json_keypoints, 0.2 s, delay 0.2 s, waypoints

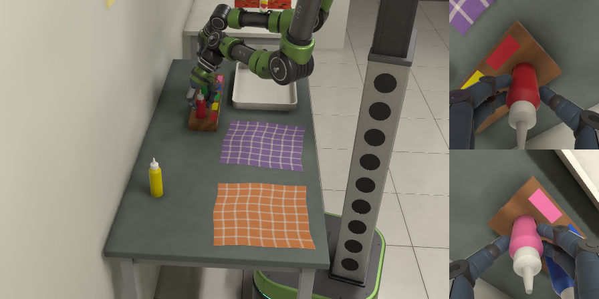R 575 -260 88, 0 1 -100, -92 40 1, 30, tips 0 -24 145, 12 23 147, -12 24 147. L 492 32 88, 10 -8 -99, 56 83 -1, 30, tips 0 25 145, 12 -22 147, -12 -22 147. Base. Camera -145 1530 1022, 28 -77 -57, -94 -34 0
{"right": {"points": [575.7, -261.7, 208.0, 598.1, -270.0, 87.7, 552.5, -249.9, 88.2], "thumb": [0.0, -23.6, 145.0], "index": [11.5, 22.9, 147.1], "middle": [-11.5, 23.6, 146.8]}, "left": {"points": [479.8, 41.5, 206.6, 505.9, 52.6, 87.4, 478.2, 11.2, 87.9], "thumb": [0.0, 24.5, 145.1], "index": [11.5, -22.3, 146.9], "middle": [-11.5, -22.4, 146.6]}, "base": [0.0, 0.0, 0.000]}

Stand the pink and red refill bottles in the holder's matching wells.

{"right": {"points": [570.6, -263.0, 248.7, 604.9, -276.9, 128.8, 537.1, -247.8, 128.7], "thumb": [0.0, -39.2, 144.8], "index": [11.5, 37.5, 146.5], "middle": [-11.5, 37.2, 146.3]}, "left": {"points": [479.7, 42.3, 246.3, 512.7, 63.7, 127.0, 471.3, 1.7, 127.7], "thumb": [0.0, 39.3, 145.0], "index": [11.5, -37.9, 146.7], "middle": [-11.5, -38.3, 146.5]}, "base": [-0.4, -0.4, 0.000]}
